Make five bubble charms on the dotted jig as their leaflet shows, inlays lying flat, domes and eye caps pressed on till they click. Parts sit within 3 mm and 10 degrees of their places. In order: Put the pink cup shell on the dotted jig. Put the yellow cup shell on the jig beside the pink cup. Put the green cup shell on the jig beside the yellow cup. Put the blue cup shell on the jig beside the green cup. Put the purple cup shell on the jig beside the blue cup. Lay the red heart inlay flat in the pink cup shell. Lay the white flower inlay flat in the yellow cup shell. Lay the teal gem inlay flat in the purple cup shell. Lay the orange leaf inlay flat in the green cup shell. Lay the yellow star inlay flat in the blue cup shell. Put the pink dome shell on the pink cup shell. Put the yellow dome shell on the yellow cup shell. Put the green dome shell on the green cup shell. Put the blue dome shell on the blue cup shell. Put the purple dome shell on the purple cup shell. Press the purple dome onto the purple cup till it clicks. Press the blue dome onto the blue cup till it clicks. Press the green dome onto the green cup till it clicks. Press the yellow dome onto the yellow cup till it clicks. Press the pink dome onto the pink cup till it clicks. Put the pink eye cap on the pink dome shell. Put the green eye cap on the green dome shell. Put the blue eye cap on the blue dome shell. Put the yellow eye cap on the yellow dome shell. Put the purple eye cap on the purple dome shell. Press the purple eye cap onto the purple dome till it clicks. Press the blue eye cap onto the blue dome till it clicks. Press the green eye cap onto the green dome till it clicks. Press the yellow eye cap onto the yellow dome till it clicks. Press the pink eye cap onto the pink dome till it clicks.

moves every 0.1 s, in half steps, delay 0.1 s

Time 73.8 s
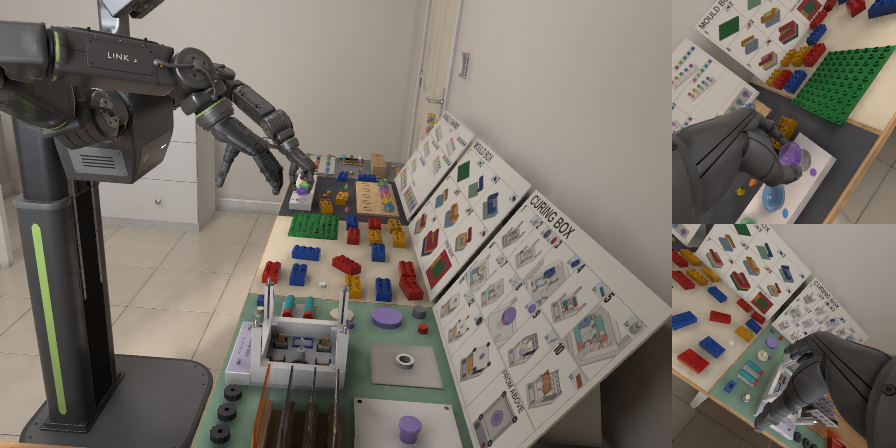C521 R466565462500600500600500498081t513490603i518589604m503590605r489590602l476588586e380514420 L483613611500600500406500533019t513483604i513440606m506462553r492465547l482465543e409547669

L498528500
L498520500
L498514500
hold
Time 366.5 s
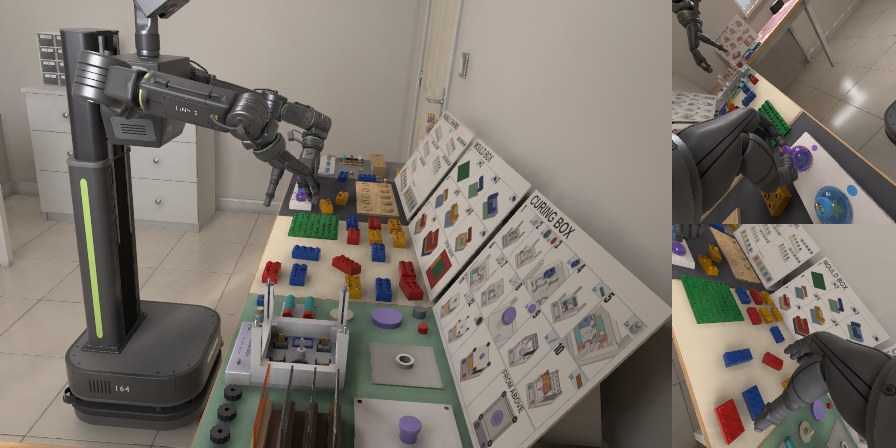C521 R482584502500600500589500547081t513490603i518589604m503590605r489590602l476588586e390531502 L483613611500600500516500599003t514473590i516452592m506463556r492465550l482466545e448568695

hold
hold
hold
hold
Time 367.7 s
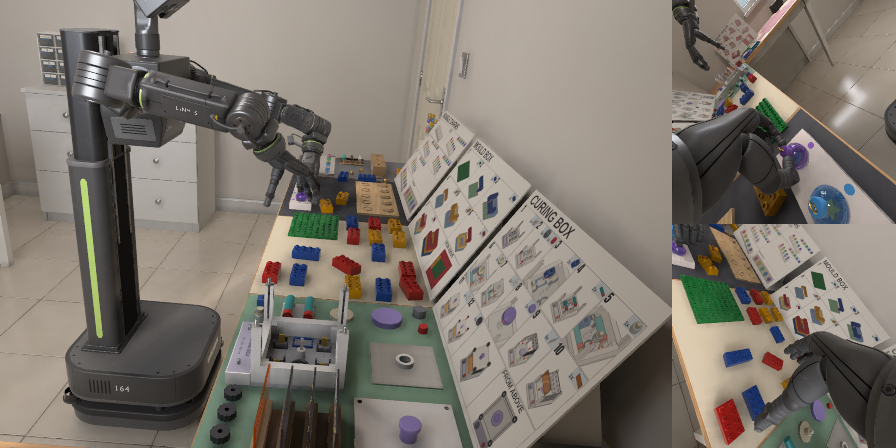C521 R482584502500600500589500547081t513490603i518589604m503590605r489590602l476588586e390531502 L483615611501600499516501599008t514476590i515448592m506463556r492465550l482466545e448569695

Lm500500504r500500503l500501503
Lt500499500m500500505l500501503
L498496502l500501503
L498484502m500500502r500500502
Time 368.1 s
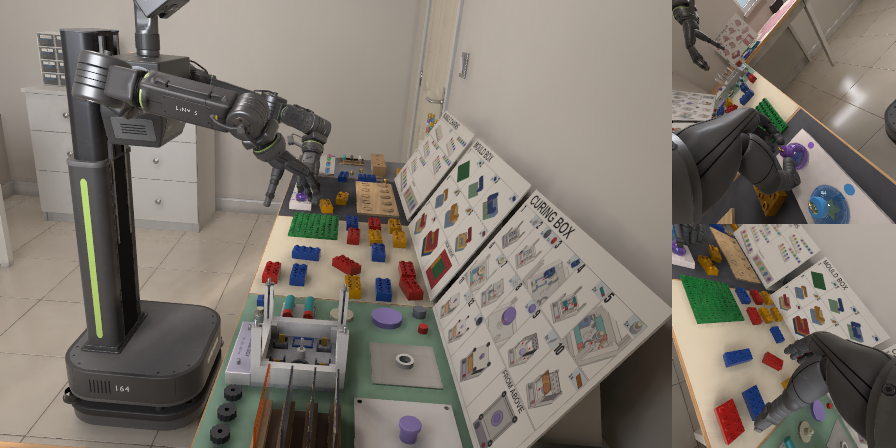C521 R482584502500600500589500547081t513490603i518589604m503590605r489590602l476588586e390531502 L483615611501600499516501599011t514477590i514444592m506463561r492465553l482467548e448569695

L498472502
L498472502
Lr500501501
Lm500500501
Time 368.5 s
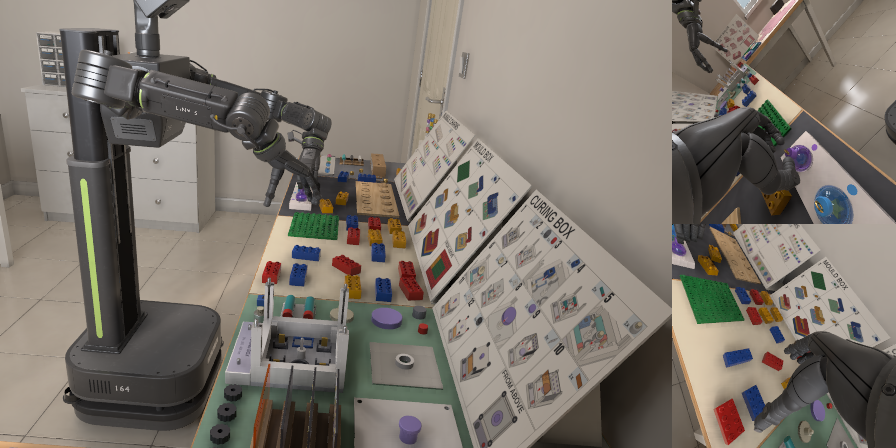C521 R482584502500600500589500547081t513490603i518589604m503590605r489590602l476588586e390531502 L483612611501600499516501599011t514477590i514444592m506463562r492465554l482468549e448568695

hold
Lr500500501
hold
L496498501500498500500t500498500i500503499
L496494501500490500500t500495500i501506500
L496492503500478500500
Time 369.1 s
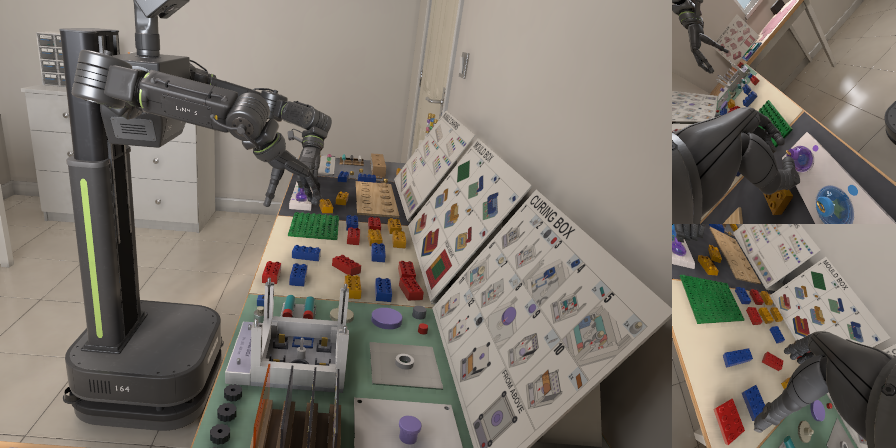C521 R482584502500600500589500547081t513490603i518589604m503590605r489590602l476588586e390531502 L483611611501600499516501599009t514476590i515445592m506463563r492466556l482468549e448567695

L498492502498466500500i500504500
L498492502498456500500i500502500
L498494502498450500500t500499500
L496494503498446500500t500498500e498482525
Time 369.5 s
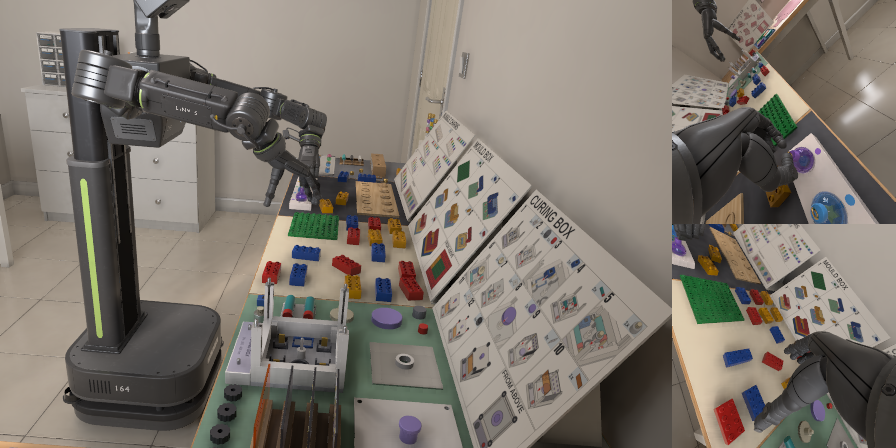C521 R482584502500600500589500547081t513490603i518589604m503590605r489590602l476588586e390531502 L483610611500600499499501600002t514472590i515450592m506463563r492466556l482468549e448567698

L496492503498446500500t500500499i500503499m500500499r500500499
L496492503498446500500t501498499i501504498m500500497r500500497l501499498
L496494503498446500500t500499500i500499500m499500500r500501500l500500501
L498494502498446500500i500498501l500500501
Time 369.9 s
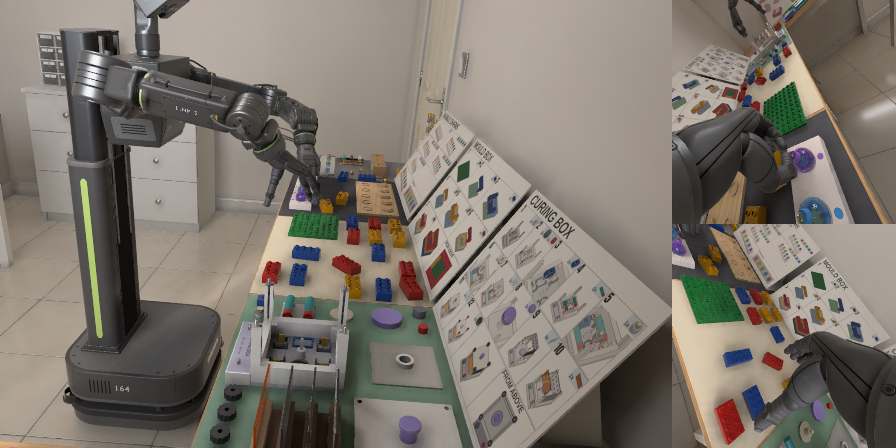C521 R482584502500600500589500547081t513490603i518589604m503590605r489590602l476588586e390531502 L483610611500600499470501596000t515470590i516453591m506463561r492466554l482467549e448564702

L498494502498446500500m500500502
L496494503498446500500
L496494503498446500500
L496494503500446498500
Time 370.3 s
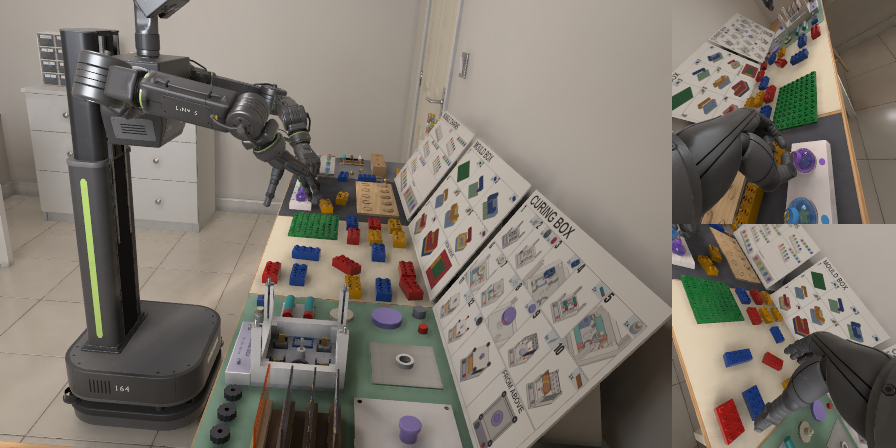C521 R482584502500600500589500547081t513490603i518589604m503590605r489590602l476588586e390531502 L483609611501600499445501583000t514470590i516451592m505463563r492467555l482467550e447563703

L498494502500446498500
L498494502500446498500
L498494502498446500500
L498494502498446500500e510490472
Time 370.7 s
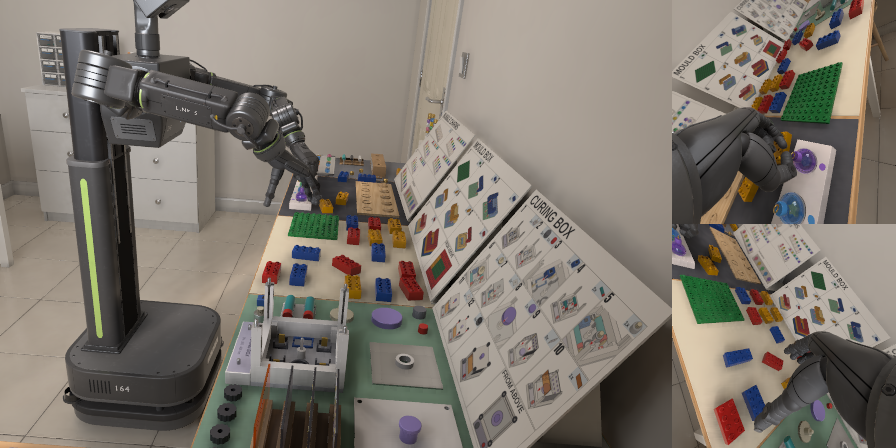C521 R482584502500600500589500547081t513490603i518589604m503590605r489590602l476588586e390531502 L483608611501600499424502565000t514470590i516451592m505463563r492467555l482467550e448565702

L498494502500446500500e515468467
L496494503500444498500e518450463
L496494503500444498500e518438463
L496494503500446498500e517436455
